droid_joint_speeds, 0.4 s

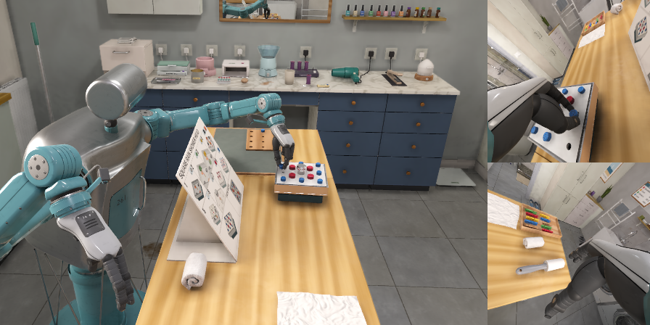R joints 145 84 -82 95 -106 105 -148, 465 -553 1073, 0 0 -100, 87 -50 0, 96, tips 15 -12 123, 21 106 124, 4 106 125. L joints 98 56 -60 90 93 -72 -5, 626 271 931, 1 -10 -99, -79 61 -7, 5, tips 15 -32 124, 16 -60 126, 7 -44 63. Torso joints 135. Base. Camera 836 -1047 1588, -23 87 -44, 97 26 1

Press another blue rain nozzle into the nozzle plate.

[0.00, 0.00, 0.00, 0.00, 0.00, 0.00, 0.00, 0.00, 0.000, 0.000, 0.000, 0.000, 0.000, 0.000, 0.000, 0.000, 0.000, -0.02, 0.00, 0.00, -0.09, 0.03, -0.04, 0.50, 1.00, 0.000, 0.000, 0.000, 0.000, 0.000, 0.000, 0.000, 0.000, 0.000, 0.000, 0.000, 0.000, 0.000]
